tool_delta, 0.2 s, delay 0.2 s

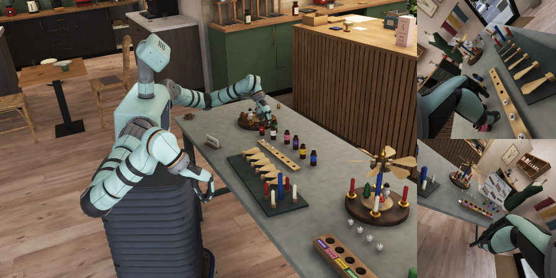R -72 617 864, 0 100 1, 99 0 -17, 0, tips 12 36 104, 18 44 105, 3 41 105. L 196 787 1667, 0 100 0, -57 -1 83, 21, tips 13 -16 104, 13 -63 105, 6 -36 62. Base. Camera 928, -4 45 89, 100 10 0

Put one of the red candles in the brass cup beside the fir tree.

R499499500t500504499i500498499m500499499 L501500499500500500501t500500500i500500500m500500499 B502415449
